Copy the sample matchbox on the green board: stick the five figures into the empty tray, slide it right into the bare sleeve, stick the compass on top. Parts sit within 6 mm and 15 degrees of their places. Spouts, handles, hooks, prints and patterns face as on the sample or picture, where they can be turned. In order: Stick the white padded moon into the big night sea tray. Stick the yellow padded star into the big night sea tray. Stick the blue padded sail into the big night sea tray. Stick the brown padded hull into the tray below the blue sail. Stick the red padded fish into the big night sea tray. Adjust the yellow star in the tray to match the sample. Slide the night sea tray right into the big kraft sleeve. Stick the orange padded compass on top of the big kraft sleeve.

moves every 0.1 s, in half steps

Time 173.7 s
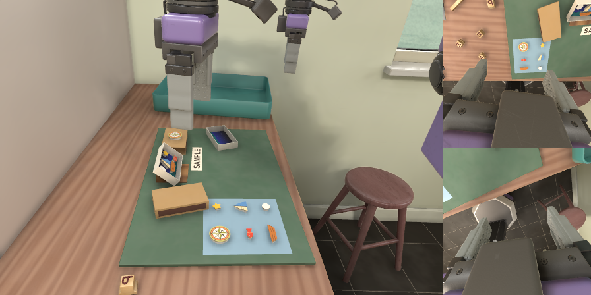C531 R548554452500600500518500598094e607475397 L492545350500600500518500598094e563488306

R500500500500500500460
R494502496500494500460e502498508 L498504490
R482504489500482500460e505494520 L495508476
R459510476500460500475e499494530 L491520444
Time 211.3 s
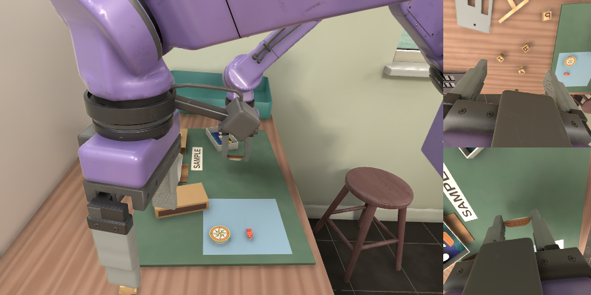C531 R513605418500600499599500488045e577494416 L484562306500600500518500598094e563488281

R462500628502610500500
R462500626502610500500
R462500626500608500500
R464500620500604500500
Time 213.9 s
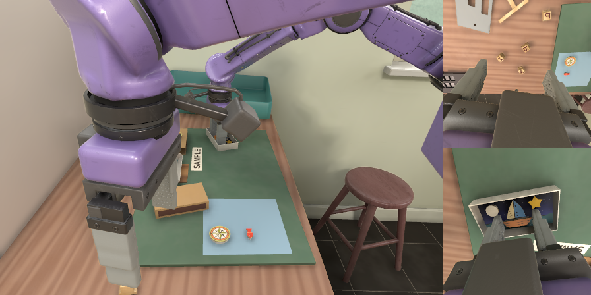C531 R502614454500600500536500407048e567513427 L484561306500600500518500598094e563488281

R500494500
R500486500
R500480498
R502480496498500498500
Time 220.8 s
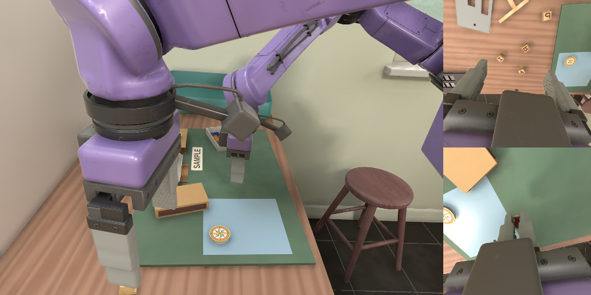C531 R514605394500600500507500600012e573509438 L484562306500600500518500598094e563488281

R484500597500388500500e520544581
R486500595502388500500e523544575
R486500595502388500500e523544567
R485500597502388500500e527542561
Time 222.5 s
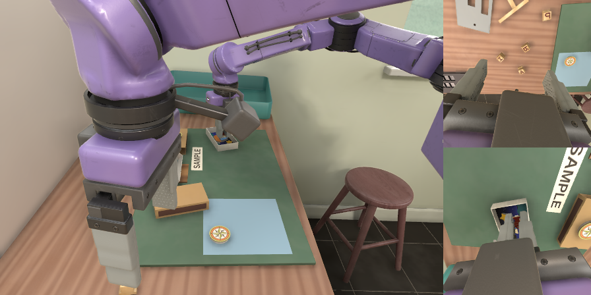C531 R506605445500600500407500464012e585531466 L484561306500600500518500598094e563488281

R502510498
R502520500
R502530500
R500536500
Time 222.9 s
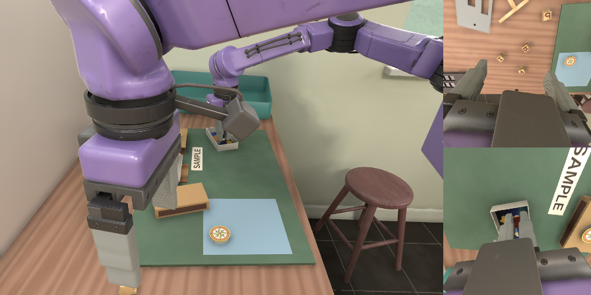C531 R506608444500600500407500464012e584532466 L484561306500600500518500598094e563488281

R500536498
R498528496
R496520496
hold
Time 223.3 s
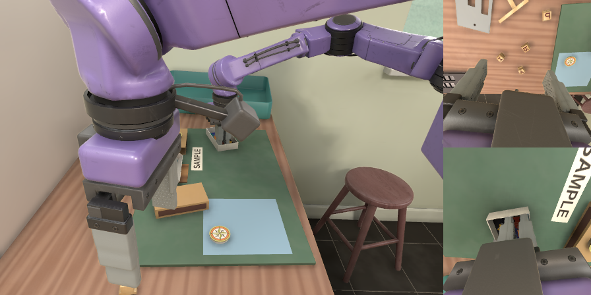C531 R506613444500600500407500464012e583534465 L484561306500600500518500598094e563488281

R498504498500500500503
hold
hold
R500492500
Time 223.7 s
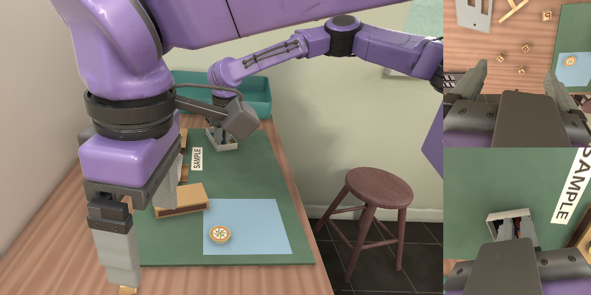C531 R506614444500600500407500464015e583534465 L484561306500600500518500598094e563488281

R500486500
R500480502502500500500
R502482504504500500500
R506486510510500496500
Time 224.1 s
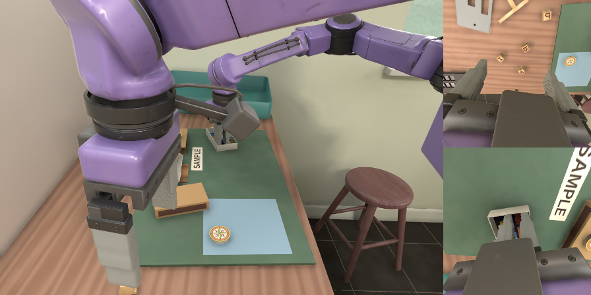C531 R506611444500600501407501464015e583533465 L484561306500600500518500598094e563488281

R509494518518500491500e490496490
R511498527525500489500
R511500529527500489500
R507502520520500491500
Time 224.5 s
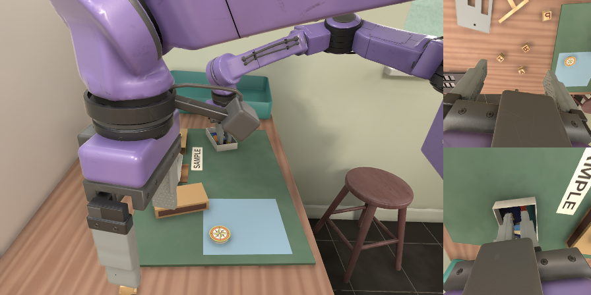C531 R507610448506599513407510465015e582532463 L484562306500600500518500598094e563488281

R506506510
R502510504
R502512502
hold
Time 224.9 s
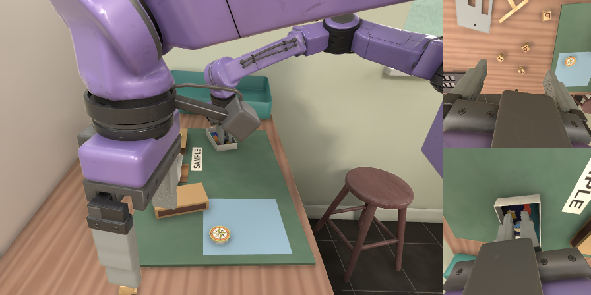C531 R508611449508598518407514465014e580532462 L484561306500600500518500598094e563488281

hold
hold
R500506500
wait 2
R500490500
R500470500
R498430500
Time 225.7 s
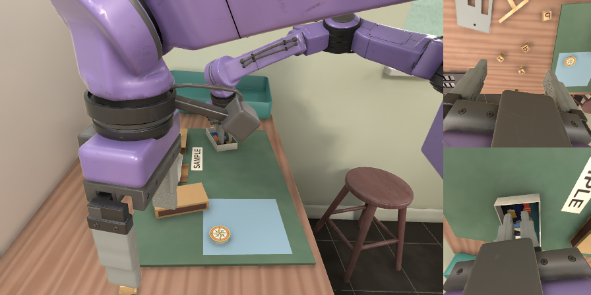C531 R508610449508598518407514465015e580531462 L484562306500600500518500598094e563488281

R500396500e514460505
R502374498
R504378496496498500500
R505406484486492503500
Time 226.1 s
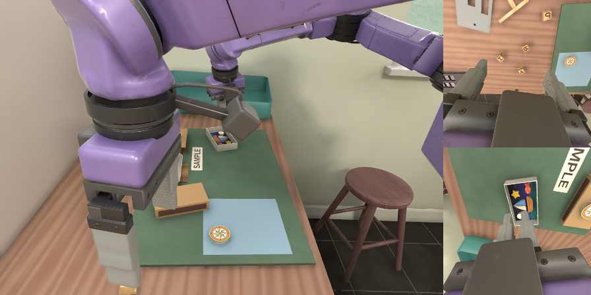C531 R508590449508598517407513465015e583523462 L485561306500600500518500598094e563488281

R507440474476486509500
R509470470473484511500
R509486474476486509500
R507496484484492505500
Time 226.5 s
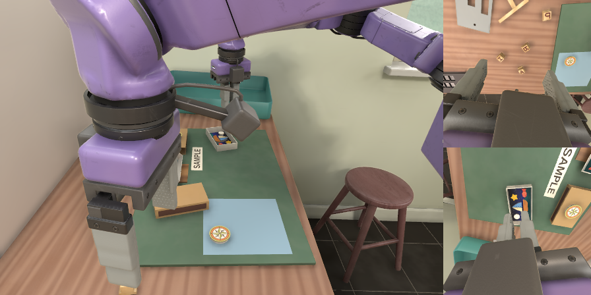C531 R509582445501600504410503456015e589521467 L485561306500600500518500598094e563488281

hold
R500502498
hold
hold
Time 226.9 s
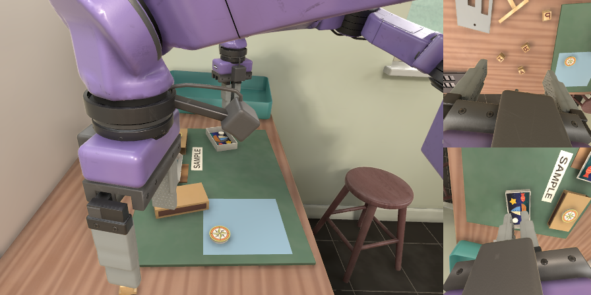C531 R509582444500600500411500455015e590521468 L484562306500600500518500598094e563488281

B501500499
B510500490
B524499475
L494502504 B536499463
